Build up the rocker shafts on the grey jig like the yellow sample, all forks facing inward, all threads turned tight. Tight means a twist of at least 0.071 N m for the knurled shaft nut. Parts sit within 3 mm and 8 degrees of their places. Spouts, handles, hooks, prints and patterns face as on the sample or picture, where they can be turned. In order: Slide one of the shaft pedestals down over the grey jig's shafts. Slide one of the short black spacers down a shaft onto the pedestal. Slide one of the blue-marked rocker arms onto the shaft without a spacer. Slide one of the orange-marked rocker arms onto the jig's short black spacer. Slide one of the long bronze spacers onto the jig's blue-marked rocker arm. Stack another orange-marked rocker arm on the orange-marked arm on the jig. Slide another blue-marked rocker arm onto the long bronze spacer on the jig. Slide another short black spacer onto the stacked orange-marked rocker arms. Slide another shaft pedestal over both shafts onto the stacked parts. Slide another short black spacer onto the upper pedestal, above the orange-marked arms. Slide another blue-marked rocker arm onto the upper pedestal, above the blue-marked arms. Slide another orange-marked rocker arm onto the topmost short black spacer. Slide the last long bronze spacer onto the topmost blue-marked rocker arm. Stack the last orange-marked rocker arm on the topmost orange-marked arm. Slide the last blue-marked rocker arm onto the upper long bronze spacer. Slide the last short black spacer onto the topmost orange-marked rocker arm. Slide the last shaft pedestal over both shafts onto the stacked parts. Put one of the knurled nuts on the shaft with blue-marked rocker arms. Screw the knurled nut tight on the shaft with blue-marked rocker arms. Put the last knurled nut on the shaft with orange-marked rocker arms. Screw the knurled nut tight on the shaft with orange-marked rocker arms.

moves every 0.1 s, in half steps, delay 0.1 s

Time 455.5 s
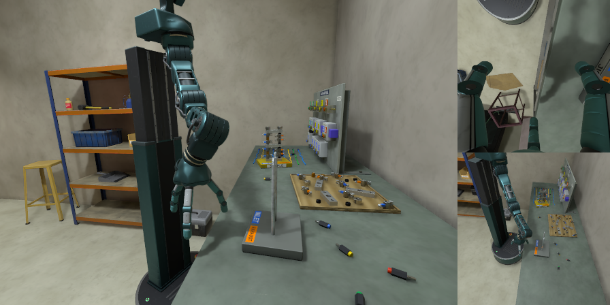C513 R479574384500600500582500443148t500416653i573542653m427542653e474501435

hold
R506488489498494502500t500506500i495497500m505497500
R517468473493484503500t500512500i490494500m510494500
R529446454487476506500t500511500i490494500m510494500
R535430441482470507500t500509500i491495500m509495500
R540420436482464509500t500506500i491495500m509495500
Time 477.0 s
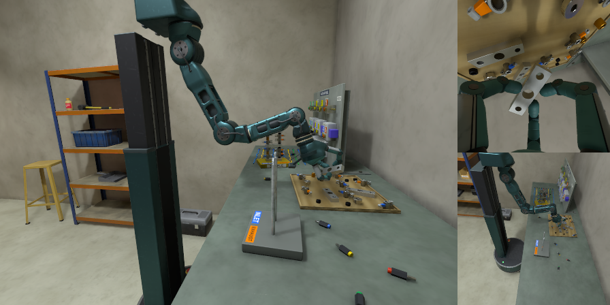C513 R598564442575564516545433559029t500470636i517510636m483510635e502529464

R488492463531560498500
R488494465531560496500
R486496465529560495500
R486498467529560495500
R487492469530558493500
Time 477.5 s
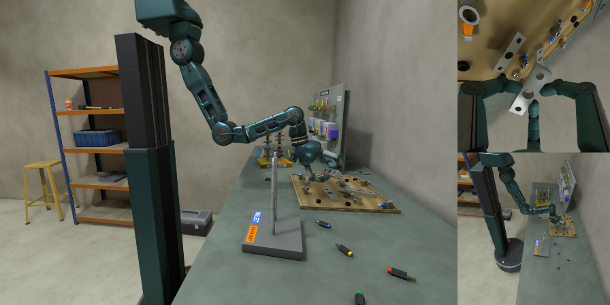C513 R595562431579561489561421506029t500470636i517510636m483510635e501529462

R490484468530560491500
R494474466528560489500
R502458466529560487500
R507446465530560483500
R513432462528558481500
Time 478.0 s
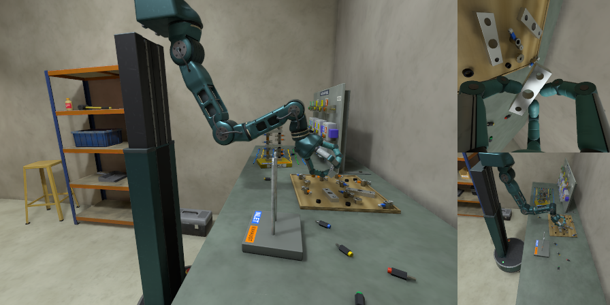C513 R593555421571560463541422453029t500470636i517510636m483510635e502528460

R517424462526556480500
R518426467521548484500
R515440472517538487500
R509464485510522492500
hold
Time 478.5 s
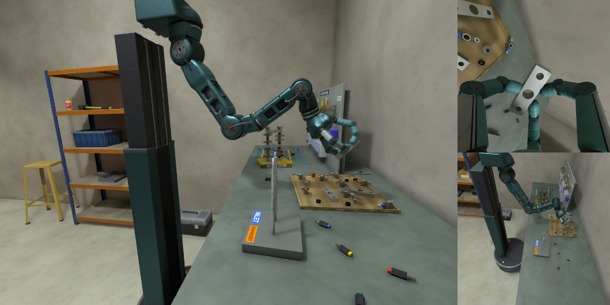C513 R597537412560559446503431428029t500470636i517510636m483510635e510523455

hold
R500500500500500500500
hold
B499500500
B491500500
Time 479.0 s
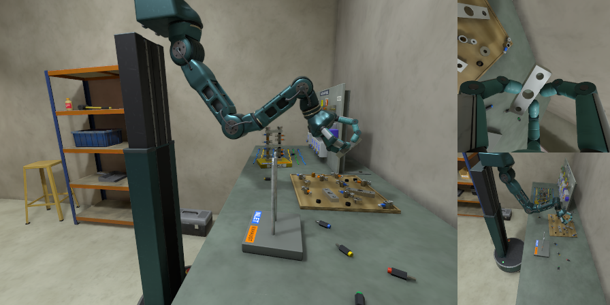C513 R597537412559559446502432427029t500470636i517510636m483510635e511522455

B477500500
B466500500
B465500500
B476500500
B491500496
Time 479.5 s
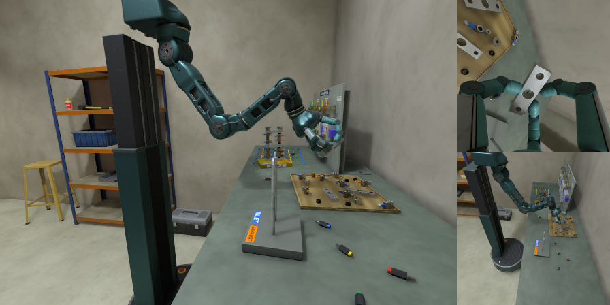C513 R583536416559559445501431427029t500470636i517510636m483510635e499522458

B501500482
R520514493 B502500464
R507506493 B501500452
B500500451
B500500461
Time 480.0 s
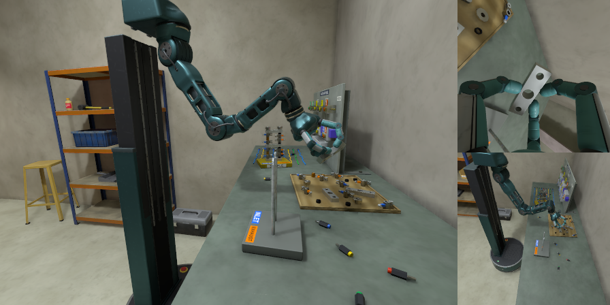C513 R577538399552560439494431427029t500470636i517510636m483510635e494522453

B499500480
hold
R511504504
hold
hold
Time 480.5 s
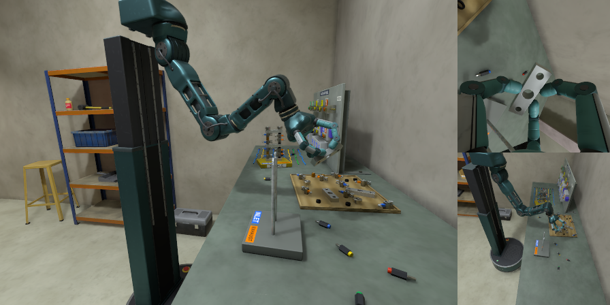C513 R571537392549560437490431428029t500470636i517510636m483510635e492522448

hold
hold
hold
hold
R496486497511514496500
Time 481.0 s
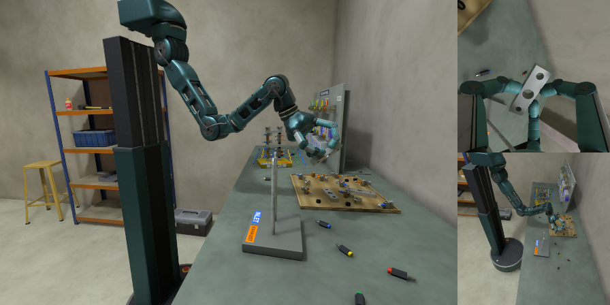C513 R570537392550559437490431428029t500470636i517510636m483510635e492522448

R485470493522530492500
R477458490529542487500
R472452487532552481500
R466454484530556479500
R462460483528558479500
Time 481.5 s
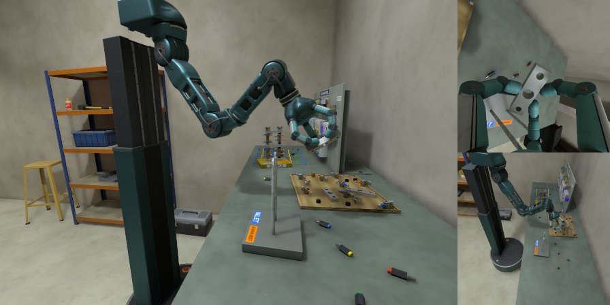C513 R565528389535569436456452424029t500470636i517510636m483510635e494519445

R457468482528558479500
R451474481530558479500
R448480482532558481500
R448486484533558484500
R448496486537556488500
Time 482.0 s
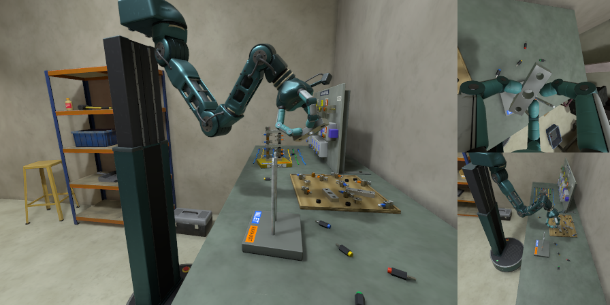C513 R552521385515582445415483451029t500470636i517510636m483510635e493517440

R447502490540554491500
R448506495542554491500
R449508499542554491500
R451512503542552493500
R452514505540550495500
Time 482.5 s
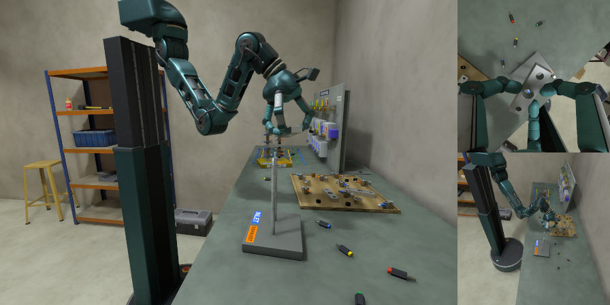C513 R537522384502597476400501497029t500470636i517510636m483510635e489515432

R458516507535544498500
R468516506529536499500
R483510503516520501500
hold
R500500500500500500500
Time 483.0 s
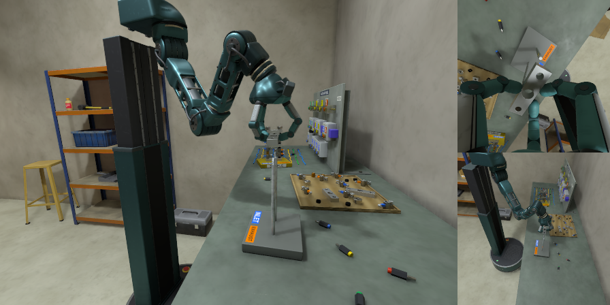C513 R529526386500600500404500528029t500470636i517510636m483510635e485515429

hold
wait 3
R501506496
R500514490500502500500
R499522486
R499526484498502498500
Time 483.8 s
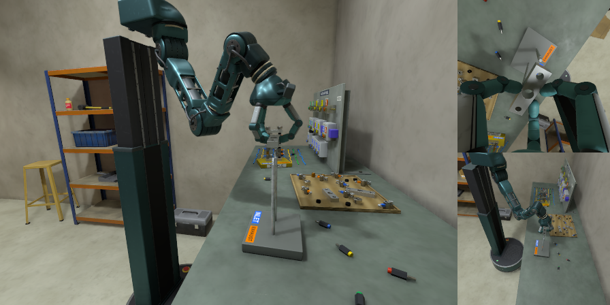C513 R529528385500600500404500528029t500470636i517510636m483510635e484515429

R498524487
R499520496
R500510500
hold
R500500500
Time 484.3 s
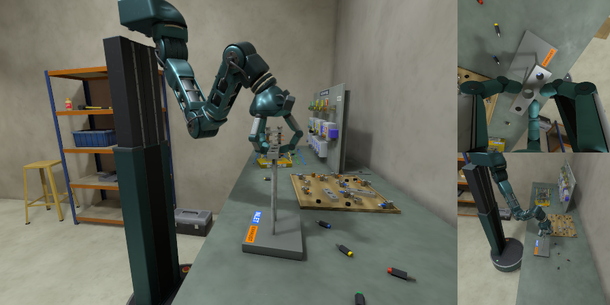C513 R529533382501600500404501529029t500470636i517510636m483510635e482517430

hold
R500500500
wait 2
R500502500
R500506500
R500510500
R500514498
